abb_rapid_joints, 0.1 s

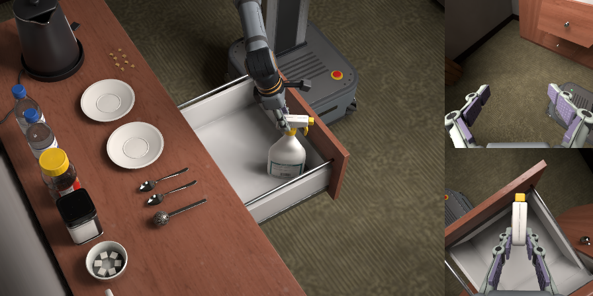R joints 36 33 46 44 -83 -78, 578 -459 252, 18 25 -95, 81 -58 0, 23. L joints -14 51 101 89 -53 118, 476 290 290, 45 -58 -68, -81 -59 -2, 106. Torso joints 747. Camera 1393 -1098 1615, -50 27 -82, 50 87 -1
T_ROB_R: MoveAbsJ [36.4,33.4,45.8,44.2,-83.2,-78.3], vmax, fine, tool0;
T_ROB_R: g_MoveTo 23.4;
T_ROB_L: MoveAbsJ [-14.0,51.0,100.9,89.5,-52.6,117.8], vmax, fine, tool0;
T_ROB_L: g_MoveTo 106.0;
Set_torso [747.4];

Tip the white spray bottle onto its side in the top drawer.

T_ROB_R: MoveAbsJ [34.9,34.1,47.7,45.6,-83.1,-77.2], vmax, fine, tool0;
T_ROB_R: g_MoveTo 0.0;
T_ROB_L: MoveAbsJ [-14.1,51.1,100.9,89.6,-52.4,117.7], vmax, fine, tool0;
